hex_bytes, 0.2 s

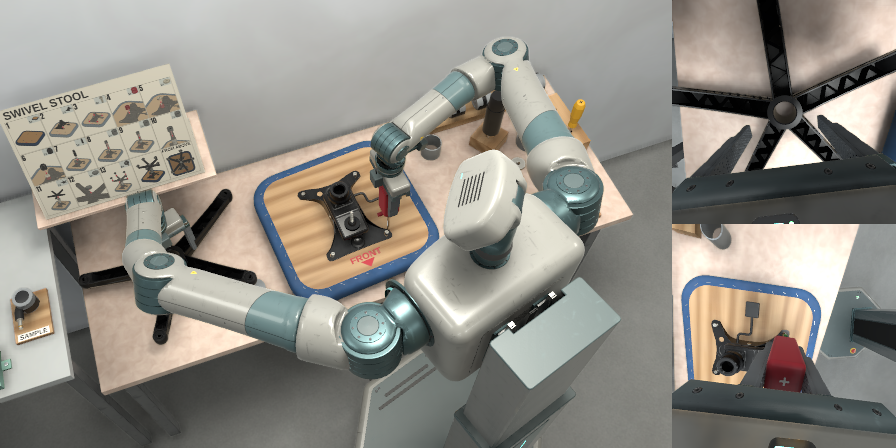R 70 1569 946, 0 100 0, 39 0 -92, 42. L -501 1694 869, 0 100 0, 81 0 58, 122. Base. Camera 1784, -3 87 49, 100 4 0

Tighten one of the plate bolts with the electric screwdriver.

7EA80385E7FE8037E3C068008008008008008000C0800800800
